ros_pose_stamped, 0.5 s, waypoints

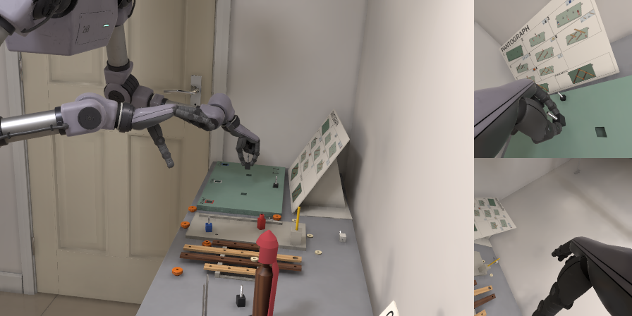R 350 -148 346, 70 8 -71, 60 48 64, 96, tips 15 -12 123, 26 105 124, 5 106 125, -16 106 122, -40 102 103. L 424 465 112, 2 0 -100, -87 -49 -2, 4, tips 14 -33 124, 22 -59 125, 5 -45 63, -12 -43 55, -28 -40 51. Base. Camera 594 -1252 690, -11 94 -31, 99 14 6
right_pose: {position: {x: 0.3505, y: -0.1481, z: 0.3455}, orientation: {x: 0.458, y: 0.803, z: 0.224, w: 0.309}}
right_gripper: {position: 0.0960}
right_thumb: {thumb_x: 0.0150, thumb_y: -0.0121, thumb_z: 0.1231}
right_index: {index_x: 0.0259, index_y: 0.1055, index_z: 0.1244}
right_middle: {middle_x: 0.0050, middle_y: 0.1064, middle_z: 0.1253}
right_ring: {ring_x: -0.0161, ring_y: 0.1062, ring_z: 0.1217}
right_little: {little_x: -0.0397, little_y: 0.1020, little_z: 0.1032}
left_pose: {position: {x: 0.4241, y: 0.4650, z: 0.1122}, orientation: {x: -0.862, y: 0.507, z: -0.010, w: 0.006}}
left_gripper: {position: 0.0038}
left_thumb: {thumb_x: 0.0145, thumb_y: -0.0331, thumb_z: 0.1240}
left_index: {index_x: 0.0215, index_y: -0.0592, index_z: 0.1255}
left_middle: {middle_x: 0.0050, middle_y: -0.0447, middle_z: 0.0628}
left_ring: {ring_x: -0.0118, ring_y: -0.0427, ring_z: 0.0554}
left_little: {little_x: -0.0278, little_y: -0.0405, little_z: 0.0506}
base: {forward: 0.0000, left: 0.0000, turn_left: 0.000}

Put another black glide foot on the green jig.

right_pose: {position: {x: 0.3510, y: -0.1494, z: 0.3452}, orientation: {x: 0.457, y: 0.803, z: 0.225, w: 0.309}}
right_index: {index_x: 0.0259, index_y: 0.1054, index_z: 0.1244}
left_pose: {position: {x: 0.4243, y: 0.4641, z: 0.1120}, orientation: {x: -0.862, y: 0.507, z: -0.010, w: 0.006}}
left_gripper: {position: 0.0000}
left_thumb: {thumb_x: 0.0197, thumb_y: -0.0533, thumb_z: 0.1167}
left_index: {index_x: 0.0201, index_y: -0.0391, index_z: 0.1166}
left_middle: {middle_x: 0.0050, middle_y: -0.0443, middle_z: 0.0630}
left_ring: {ring_x: -0.0117, ring_y: -0.0427, ring_z: 0.0553}
left_little: {little_x: -0.0274, little_y: -0.0396, little_z: 0.0515}
base: {forward: -0.0034, left: 0.0240, turn_left: 0.025}
